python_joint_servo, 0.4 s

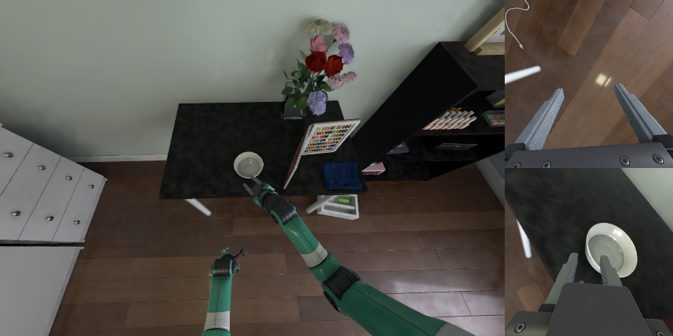R joints -8 6 90 0 -44 -25, 488 -131 826, 78 11 -62, 38 -86 34, 35. L joints -24 9 50 1 -53 125, 261 77 598, 8 -6 -100, -98 -20 -7, 80. Torso joints 288. Camera 254 -28 1503, 38 -19 -90, -45 -89 0
right.servo_j([-0.139, 0.104, 1.567, -0.002, -0.763, -0.438])
right.gripper.move(0.035)
left.servo_j([-0.423, 0.160, 0.866, 0.023, -0.929, 2.177])
left.gripper.move(0.080)
torso.move(0.288)

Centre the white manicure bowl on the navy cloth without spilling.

right.servo_j([-0.149, 0.379, 1.005, -0.005, -0.513, -0.442])
left.servo_j([-0.423, 0.161, 0.863, 0.024, -0.927, 2.176])
